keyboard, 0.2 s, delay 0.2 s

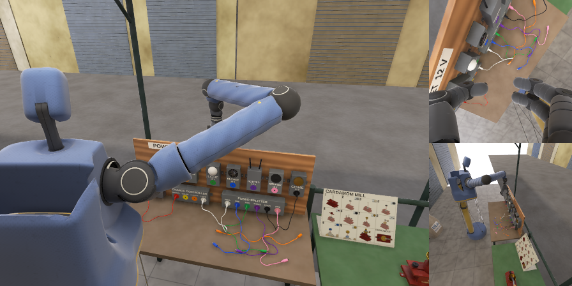R 6 683 1241, 1 100 -1, 22 -1 -98, 44, tips 0 -34 158, 15 32 160, -15 32 160. Base. Camera 1197, -1 46 89, 100 1 0

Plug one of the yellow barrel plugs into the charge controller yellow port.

> a1 B -6 -32 2.2
